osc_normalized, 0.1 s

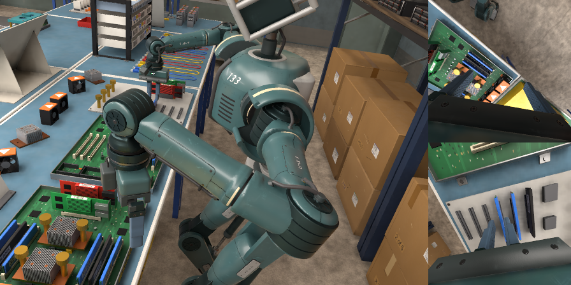R 324 -466 67, 0 1 -100, 98 -22 0, 20. L 351 408 219, 0 0 -100, -26 97 0, 110. Base. Camera 312 913 679, -16 -85 -50, -99 12 12

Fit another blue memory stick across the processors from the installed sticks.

[-0.002, -0.019, -0.024, 0.000, 0.000, 0.000, 0.64, 0.000, 0.000, 0.000, 0.000, 0.000, 0.000, -1.00, 0.000, 0.000, 0.000]
